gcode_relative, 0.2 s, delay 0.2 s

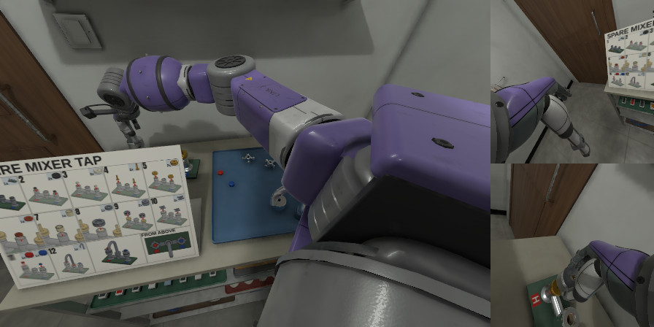R 699 -287 157, 0 0 -100, 96 -27 0, 41, tips 16 18 124, 24 74 125, 6 75 125, -10 42 56. L 401 290 319, 0 0 -100, -100 0 0, 96, tips 15 12 123, 21 -106 124, 4 -106 125, -13 -107 122. Base. Head -60 43. Camera 122 -72 486, 37 -63 -68, -86 -51 0

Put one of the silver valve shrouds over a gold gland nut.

T1 G91 G1 X-0.1 Y-0.8 Z-2.1 A0.0 B0.0 C0.0 S26.4
